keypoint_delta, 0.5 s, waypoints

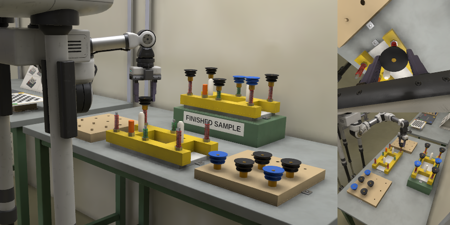R -83 281 1574, 0 100 0, 92 0 39, 55. Base. Camera 407, 0 21 98, 100 -2 0

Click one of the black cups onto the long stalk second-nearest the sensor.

R500497499510500506489500496 B500500500
